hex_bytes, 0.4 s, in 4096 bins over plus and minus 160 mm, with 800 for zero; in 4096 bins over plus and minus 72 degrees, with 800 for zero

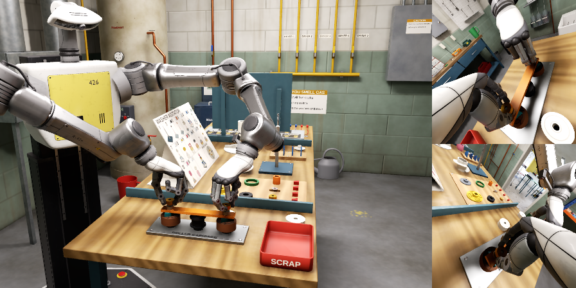R -141 449 1028, -1 100 -1, 97 1 26, 17, tips 16 33 134, 25 68 136, 6 64 134, -11 44 64. L 25 449 989, 1 100 1, 76 -1 65, 18, tips 16 -32 134, 25 -68 135, 6 -66 134, -11 -44 64. Base. Camera 1324, 0 26 96, 100 1 0

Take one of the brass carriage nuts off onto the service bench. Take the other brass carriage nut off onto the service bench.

8048247F07F37FB30DF787F680080A8058048028008008008008047E88137F08057F5808300F7C7F47F88028008008008008008008007FC7E8800800800
